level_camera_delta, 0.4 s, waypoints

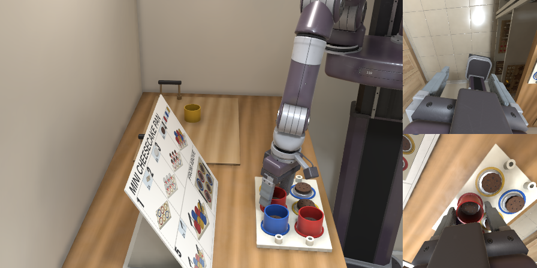R 187 683 948, -9 99 8, 72 0 70, 68. L 662 500 827, 0 100 0, -95 0 32, 94. Base. Camera 1594, 0 47 88, 100 0 0

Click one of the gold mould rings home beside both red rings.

R486448521500503499500 L500500500500500500500 B500500500
